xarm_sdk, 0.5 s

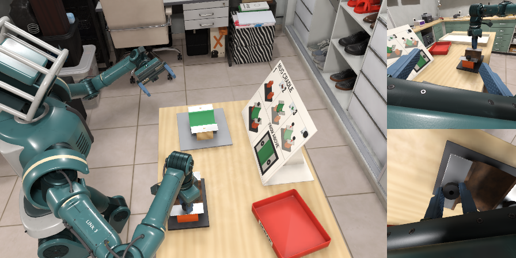R 374 -315 95, 0 0 -100, -21 98 0, 28. L 467 124 265, 11 -99 -7, -94 -8 -33, 110. Base. Camera 207 -893 997, 25 68 -69, 91 -41 -6
right.set_servo_cartesian([373.6, -315.2, 95.0, 179.9, 0.0, -168.0])
right.set_gripper_position(217)
left.set_servo_cartesian([466.8, 123.9, 264.9, -102.0, -70.4, -162.2])
left.set_gripper_position(850)
base.move(0.0, 0.0, 0.0)

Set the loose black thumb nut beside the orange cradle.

right.set_servo_cartesian([373.5, -315.4, 98.2, 179.9, 0.0, -161.2])
right.set_gripper_position(0)
left.set_servo_cartesian([466.8, 123.9, 264.6, -102.0, -70.4, -162.2])
base.move(-0.1, 0.3, 0.0)
